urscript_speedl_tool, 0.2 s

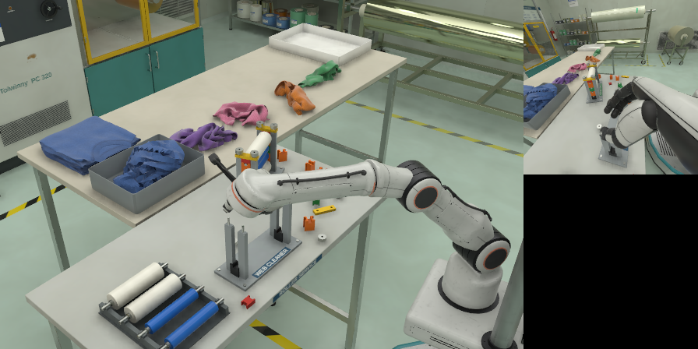R -66 840 1162, -46 78 43, 66 -2 75, 33, tips 21 39 177, 34 94 178, 9 94 178, -14 57 94, -30 55 85. Base. Camera 1103, 0 54 84, 100 0 0

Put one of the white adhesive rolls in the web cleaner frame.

speedl(in_tool([-0.002, 0.005, -0.007, 0.00, 0.00, 0.00]), a=5)
rq_move(193)
set_thumb([0.000, 0.000, 0.000])
set_index([0.000, 0.000, 0.000])
set_middle([0.000, 0.000, 0.000])
set_ring([0.000, 0.000, 0.000])
set_little([0.000, 0.000, 0.000])
set_base([0.054, 0.059, 0.00])
